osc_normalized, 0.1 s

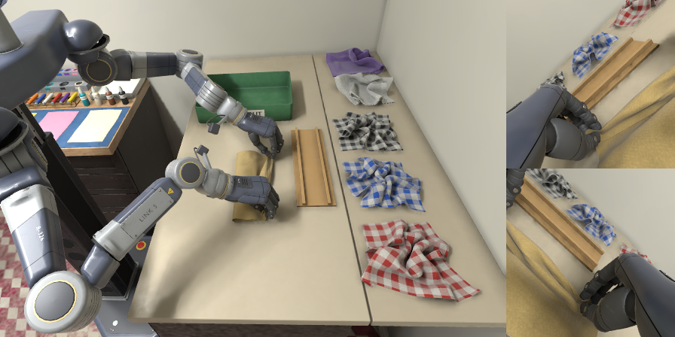R 568 -137 20, 25 5 -97, 95 20 26, 0, tips 14 39 123, 21 54 126, 4 55 125, -13 55 122, -29 59 110. L 585 62 21, 25 -5 -97, -94 21 -26, 0, tips 14 -42 123, 22 -54 126, 4 -56 124, -13 -55 122, -29 -58 110. Base. Camera 602 -637 641, -7 71 -70, 100 4 -7

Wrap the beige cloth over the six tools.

[0.010, -0.001, 0.003, 0.000, 0.000, 0.000, 0.32, 0.000, -0.012, -0.007, -0.010, 0.029, -0.014, 0.003, 0.022, -0.010, 0.011, -0.012, -0.006, 0.000, 0.000, 0.000, 0.007, -0.001, 0.007, 0.000, 0.000, 0.000, 0.33, -0.001, 0.019, -0.002, -0.006, -0.017, -0.007, -0.001, -0.036, 0.001, 0.000, 0.000, 0.000, 0.002, 0.006, -0.002, 0.000, 0.000, 0.000]
